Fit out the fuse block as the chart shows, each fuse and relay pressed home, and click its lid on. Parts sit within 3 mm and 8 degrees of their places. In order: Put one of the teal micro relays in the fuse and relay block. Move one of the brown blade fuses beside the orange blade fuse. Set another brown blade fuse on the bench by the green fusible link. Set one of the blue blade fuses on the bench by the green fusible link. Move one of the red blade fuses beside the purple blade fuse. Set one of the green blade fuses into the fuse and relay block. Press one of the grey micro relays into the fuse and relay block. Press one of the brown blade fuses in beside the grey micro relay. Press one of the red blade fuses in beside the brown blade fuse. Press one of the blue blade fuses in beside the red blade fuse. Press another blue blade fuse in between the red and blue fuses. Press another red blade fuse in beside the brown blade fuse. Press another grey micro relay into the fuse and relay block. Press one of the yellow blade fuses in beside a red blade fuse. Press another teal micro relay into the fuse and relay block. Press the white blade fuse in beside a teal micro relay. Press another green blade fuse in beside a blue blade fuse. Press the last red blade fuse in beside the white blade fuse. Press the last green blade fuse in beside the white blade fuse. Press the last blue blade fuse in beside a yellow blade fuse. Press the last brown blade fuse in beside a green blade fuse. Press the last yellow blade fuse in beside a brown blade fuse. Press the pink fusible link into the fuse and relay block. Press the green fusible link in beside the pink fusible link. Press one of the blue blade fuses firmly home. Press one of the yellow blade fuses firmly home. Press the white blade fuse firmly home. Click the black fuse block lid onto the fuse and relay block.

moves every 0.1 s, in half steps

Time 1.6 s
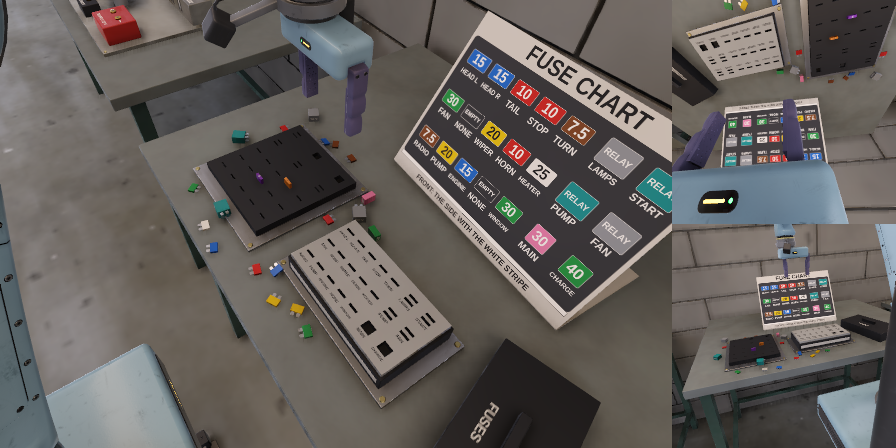C551 R497577356500600500444500583072e458517285

hold
B500505500
B500517500
B500533500
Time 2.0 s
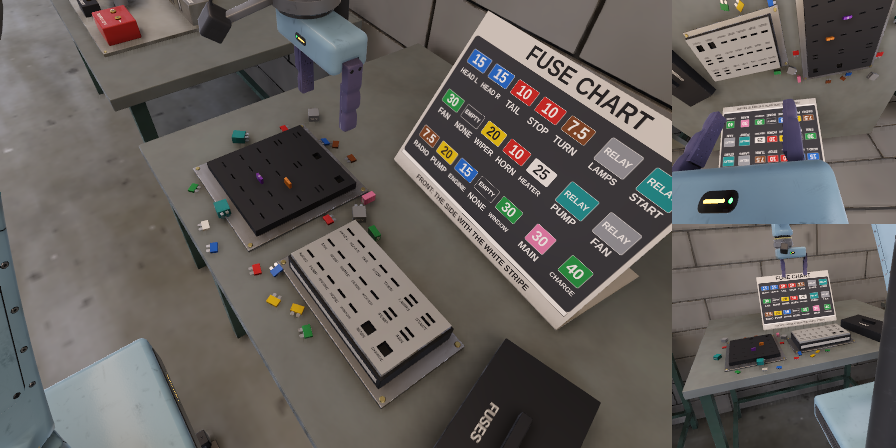C551 R495577359500600500444500583072e456517287

B501545500
B501549500
B500544500
B500534500
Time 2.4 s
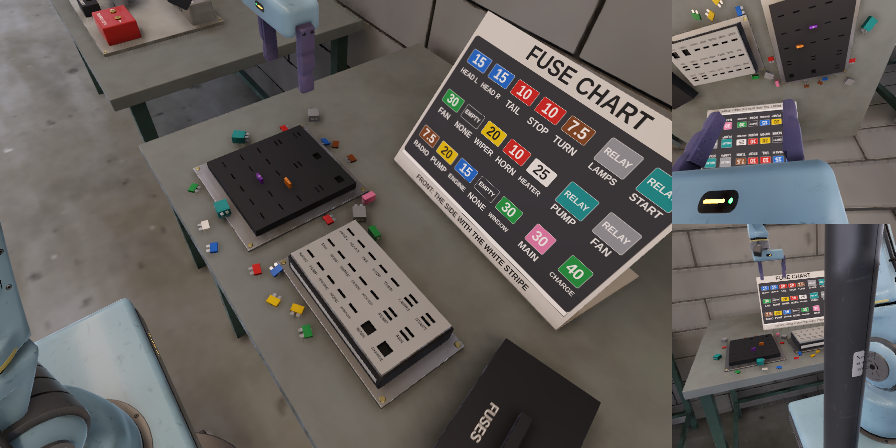C551 R483577377500600500444500583072e445517304

B500519500
hold
hold
hold
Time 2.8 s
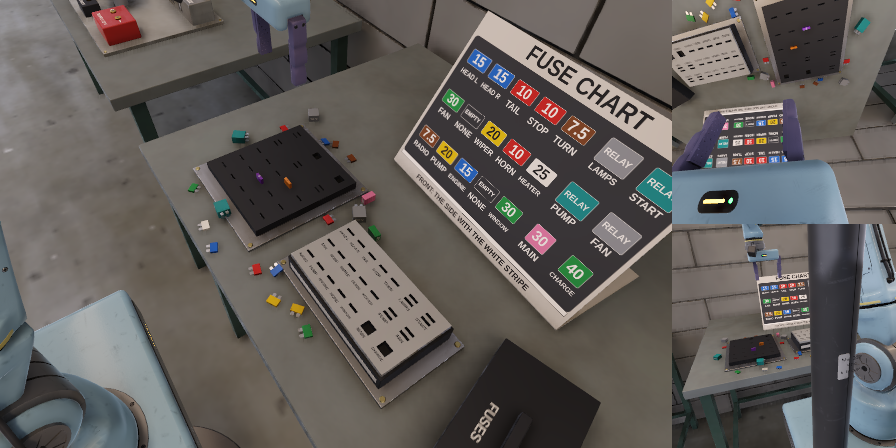C551 R482577379500600500444500583072e442517308

hold
hold
hold
R500502500
R500510500e500510500
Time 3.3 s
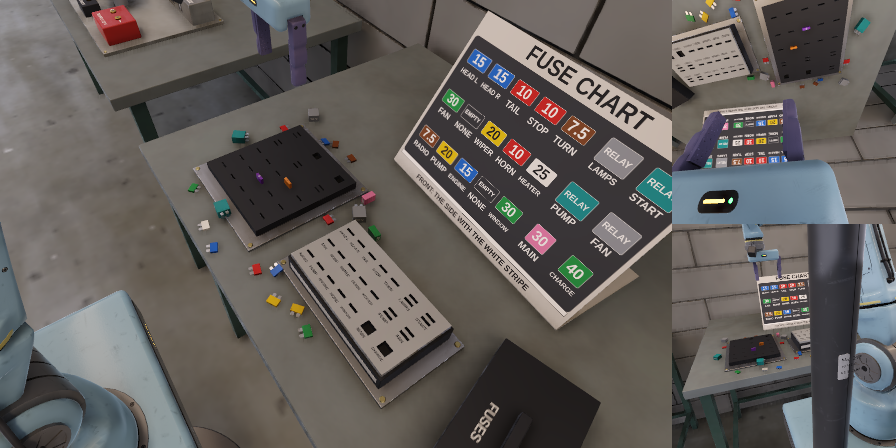C551 R482577379500600500444500583072e442517308

R500522500e500524500
R500534500e500536500
R500542500e500540500
R500550500e500540500
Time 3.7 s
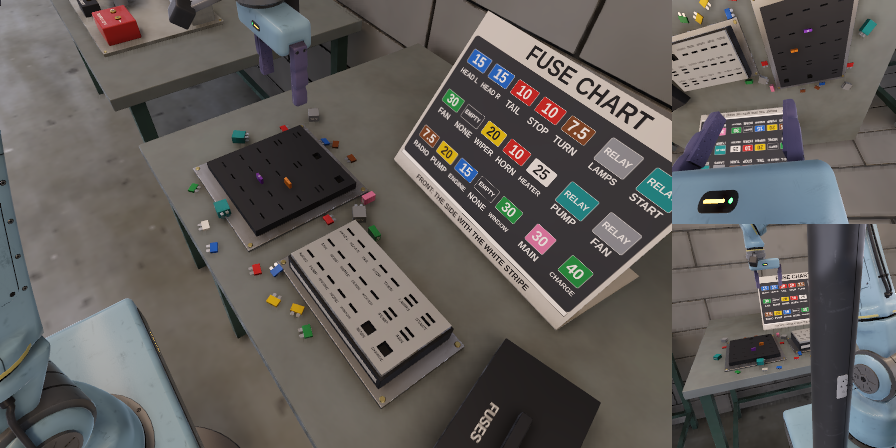C551 R482586379500600500444500583072e442523308

R500550500e500540502
R500542500e500540500
R500538500e500540500
R500540500e500542500
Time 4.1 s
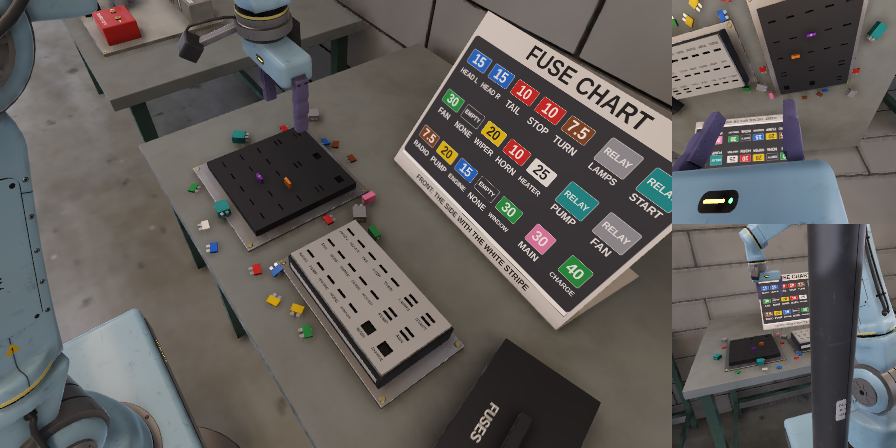C551 R482595379500600500444500583072e442532308

R500542500e500542500
R500542500e500542500
R500542500e500542500
R500540500e500542500
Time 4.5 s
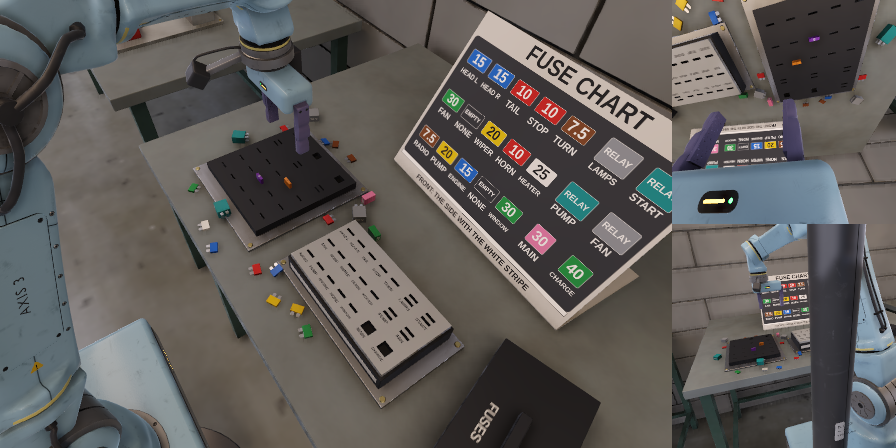C551 R482605379500600500444500583072e442542308

R500542500e500542500
R500540500e500542500
R500540500e500542500
R500540500e500542500
